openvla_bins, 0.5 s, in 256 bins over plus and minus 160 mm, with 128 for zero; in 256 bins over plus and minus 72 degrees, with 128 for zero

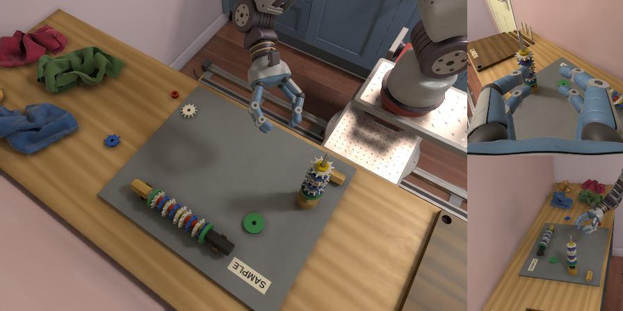R 105 -74 729, 23 97 -7, -97 22 -12, 47, tips 18 -32 147, 18 31 147, -18 31 147, -18 -31 147. Base. Camera 853, -4 -47 -88

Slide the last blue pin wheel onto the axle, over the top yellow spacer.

42 124 162 129 136 143 95 128 128 128 128 128 128 128 128 128 128 128 128 128 128 128
